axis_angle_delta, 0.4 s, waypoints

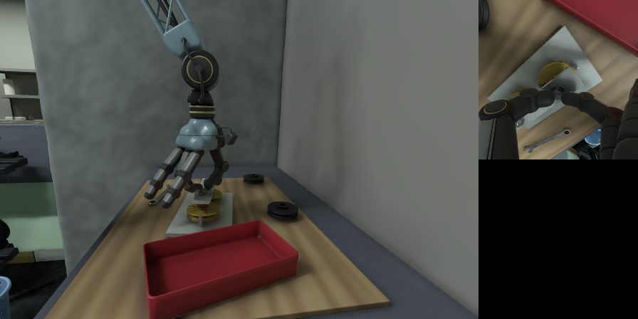R 631 181 103, 0 1 -100, -78 -63 -1, 9, tips 0 -18 158, 30 121 160, 0 14 160, -30 124 157. Camera 629 -373 299, 16 96 -21, 99 -16 2

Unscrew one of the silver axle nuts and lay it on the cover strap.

position: -0.1 0.0 0.0; rotation: -0.02 0.01 1.00 3.7; gripper: 0.0; thumb: 0.0 0.7 -0.5; index: 0.0 -0.5 0.4; middle: 0.0 -1.3 -0.8; ring: 0.0 -0.8 0.6
